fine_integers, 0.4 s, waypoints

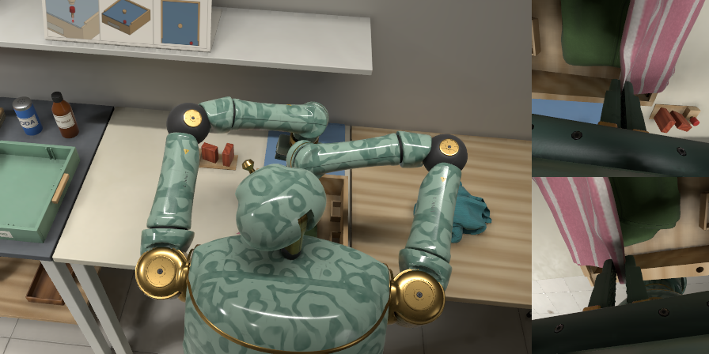R 378 20 150, 1 18 -98, 0 -98 -18, 13. L 507 21 150, 1 19 -98, -1 98 19, 3. Base. Camera -399 2 1213, 64 6 -77, 11 -99 2
37764,1978,15045,-29601,-10,-77,1280,50716,2111,15044,-75,31138,2990,255,0,0,0

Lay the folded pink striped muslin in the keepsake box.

37742,-5448,9642,-30114,97,-51,689,50675,-5343,9663,103,31199,2229,10,1,14,3
